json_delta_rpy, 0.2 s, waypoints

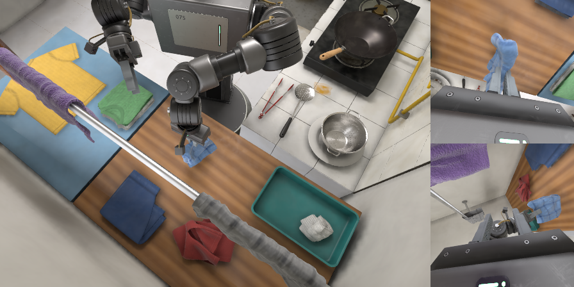R 502 -80 1173, 79 44 -42, -37 -20 -91, 45. L 537 76 963, 0 1 -100, -28 -96 0, 8. Base. Camera 841 224 1751, -37 -9 -93, -22 98 -1

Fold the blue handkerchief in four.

{"right": {"position": {"x": 0.1, "y": 0.1, "z": 0.1}}, "left": {"position": {"x": -2.7, "y": -7.7, "z": 15.6}, "rotation": {"roll": 0.0, "pitch": 0.1, "yaw": 0.0}, "grip": 0.04}, "base": {"forward": 0.1, "left": 0.0, "turn_left": 0.0}}
